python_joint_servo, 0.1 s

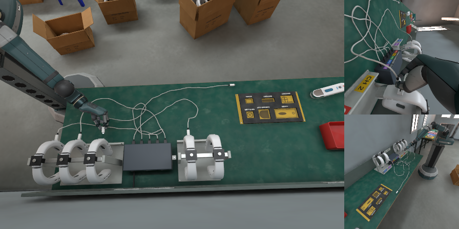R joints 52 65 72 -16 -55, 528 -622 176, -7 -71 -70, 98 -19 9, 1, tips 12 35 124, 16 58 125, 7 45 63. Torso joints 716. Base. Camera 840 -908 989, 3 33 -94, 98 -19 -3
arm.servo_j([0.901, 1.130, 1.259, -0.288, -0.953])
arm.gripper.move(0.001)
arm.move_thumb(0.012, 0.035, 0.124)
arm.move_index(0.016, 0.058, 0.125)
arm.move_middle(0.007, 0.045, 0.063)
torso.move(0.716)
base.move(0.000, 0.000, 0.000)

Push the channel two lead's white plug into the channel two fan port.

arm.servo_j([0.912, 1.150, 1.217, -0.268, -0.950])
arm.gripper.move(0.000)
arm.move_thumb(0.016, 0.044, 0.121)
arm.move_index(0.017, 0.049, 0.122)
arm.move_middle(0.007, 0.045, 0.062)
